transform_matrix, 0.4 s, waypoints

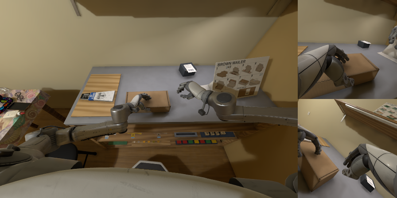R 547 -150 1012, 40 31 -86, 68 53 50, 12, tips 16 36 134, 25 64 135, 7 64 135, -11 65 131. L 523 40 915, 22 -68 -70, -98 -12 -18, 65, tips 12 -10 134, 25 -92 136, 7 -91 135, -11 -92 131. Base. Head 5 53. Camera 128 6 1491, 60 5 -80, 9 -100 0
right matrix: -0.614 0.683 0.396 0.547 0.789 0.530 0.311 -0.150 0.003 0.503 -0.864 1.012; gripper: 0.012; thumb: 0.016 0.036 0.134; index: 0.025 0.064 0.135; middle: 0.007 0.064 0.135; ring: -0.011 0.065 0.131
left matrix: -0.038 -0.975 0.217 0.523 -0.721 -0.124 -0.682 0.040 0.692 -0.183 -0.698 0.915; gripper: 0.065; thumb: 0.012 -0.010 0.134; index: 0.025 -0.092 0.136; middle: 0.007 -0.091 0.135; ring: -0.011 -0.092 0.131
base: 0.000 0.000 0.000
head: 0.089 0.921

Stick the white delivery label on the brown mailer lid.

right matrix: -0.616 0.683 0.393 0.547 0.788 0.532 0.310 -0.150 0.002 0.501 -0.865 1.012; gripper: 0.011; middle: 0.007 0.063 0.135
left matrix: -0.033 -0.976 0.216 0.540 -0.719 -0.127 -0.683 0.072 0.694 -0.178 -0.698 0.955; gripper: 0.037; thumb: 0.015 -0.025 0.134; index: 0.025 -0.076 0.136; middle: 0.007 -0.075 0.135; ring: -0.011 -0.077 0.131
head: 0.091 0.920
